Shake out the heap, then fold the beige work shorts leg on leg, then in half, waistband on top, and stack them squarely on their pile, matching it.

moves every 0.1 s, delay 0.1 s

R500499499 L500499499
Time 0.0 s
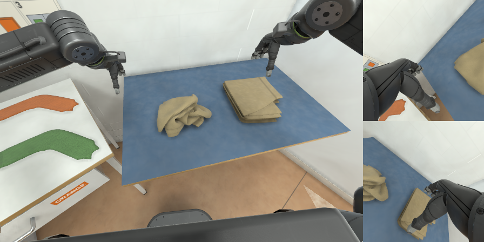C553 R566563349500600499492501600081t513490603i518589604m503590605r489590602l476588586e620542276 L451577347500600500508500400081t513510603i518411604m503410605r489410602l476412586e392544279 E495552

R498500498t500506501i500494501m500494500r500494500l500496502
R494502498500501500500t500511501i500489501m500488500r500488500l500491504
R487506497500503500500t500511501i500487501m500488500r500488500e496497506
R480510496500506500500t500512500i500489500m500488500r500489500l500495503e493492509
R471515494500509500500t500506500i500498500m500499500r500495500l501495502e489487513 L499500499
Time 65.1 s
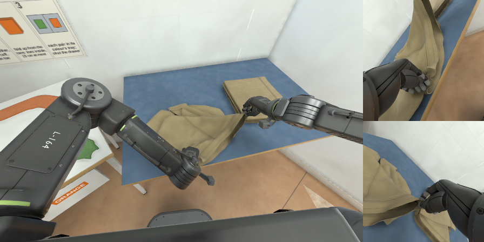C552 R567607335494598520475479594000t513540603i518550605m503541606r489539602l477540592e629554253 L514641300500600500473500404000t511448600i518462604m504466602r490462602l477460592e446562305 E495552

R496493500502500500500 L493473503504499499500e491482501
R496493501503499501500 L490471504505500499500e490476501
R496492501504499501500 L487470506505500499500e488471500
R496492502504499501500 L486470507505500499500e487472498
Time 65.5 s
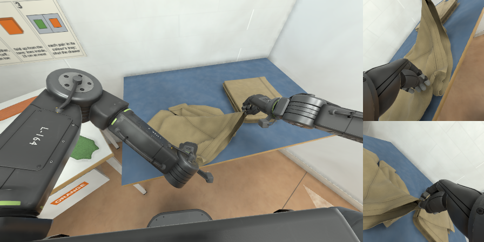C552 R566605336494597523474476594000t513540603i518550605m503541606r489539602l477540592e629554253 L511632302501600506474506404000t511448600i518462604m504466602r490462603l477460592e444556305 E495552

R495491502503499501500 L483470509505500498500t502513505i500496502m499492504r500497500l500499500e481473496
R494491503503499501500 L481472510506500498500t502515505r500496500l500496500e478475495
R494490503503498501500 L479473511506500499500e474476494
R494490503503498501500 L479476510505500499500e479473492
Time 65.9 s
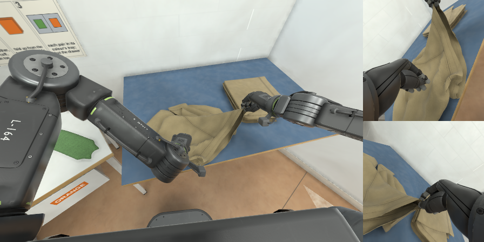C552 R564602337492596527473472592000t513540603i518550605m503541606r489539602l477540592e629554254 L506621306504599512474513404000t511453601i519457606m504466601r490459602l477458592e437546304 E495552

R495492502503499501500 L483481508504500499500t501510504m499491504e487474492
R497494501 L488487506t500510503e492477494
R498496500 L493493503i501500500m499491504e498487496
hold
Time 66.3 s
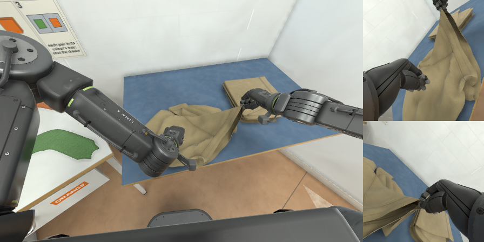C552 R563600338491595529473470591000t513540603i518550605m503541606r489539602l477540592e629553254 L501615309505599516474517405000t511453601i519458606m504466601r490458603l477456592e432537302 E495552

Lt499510502
Lt499509502m498492504
Lt498508502i501499500
Lt498506502i501500500
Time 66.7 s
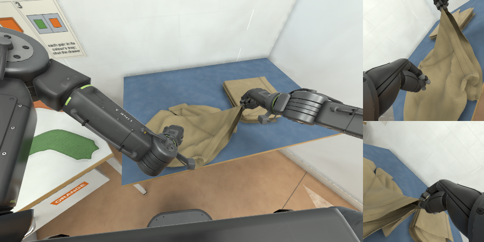C552 R563600338491595529473469591000t513540603i518550605m503541606r489539602l477540592e629553254 L500615309504599516475517405000t512454600i520460605m504467600r490458603l477456592e431536301 E495552

Lm498492505
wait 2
Lm497492505
Lt498507503i501498501
Lt497507503
Li501498500
Lt497508503
hold
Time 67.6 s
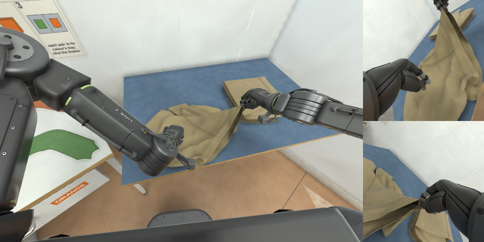C552 R563600338491595529473469591000t513540603i518550605m503541606r489539602l477540592e629553254 L500615309504599516474517405000t512454600i521460605m504466601r490458603l477456592e431536301 E495552

Lt497506502i502499500m497493504
L499503499t497510503i501496501m497490504r500497500l500497500
L500508498499500500500t497520504i502488502m497482505r499491500l499490501
L501517498497500501500t496529504i501480502m497478504r499483500l499484501
L502525497495500502500t497528503i501480501m499481502r500483500l500483500
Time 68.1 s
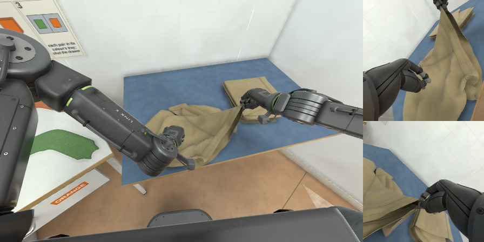C552 R563599338491595529473469591000t513540603i518550605m503541606r489539602l477540592e629553254 L500616309504599516474517405000t512458601i522456605m502460603r489454603l476453592e432537302 E495552

L502531497493500502500i499487499m499489500r500489500e508519505
L502533497493500502500t501506500i499495499m499492500r501494499l501494499e508519505
L502533497493500501500t502501500i498499499e508520504
L503533497493500501500i498500500m500497500
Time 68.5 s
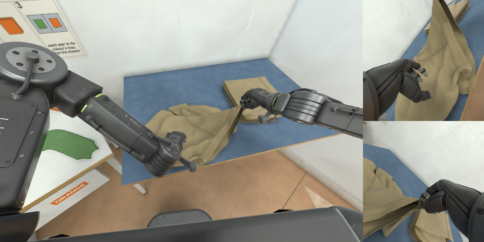C553 R563599338491595529473469591000t513540603i518550605m503541606r489539602l477540592e629553254 L501626308502600509474509404034t509485604i522437605m500440605r489438602l476436592e434543303 E495552

L502528497494500501500i497500500
L501521497496500501500t501500500e502520501
L501512498498500501500e498514501
L500506498t501500500
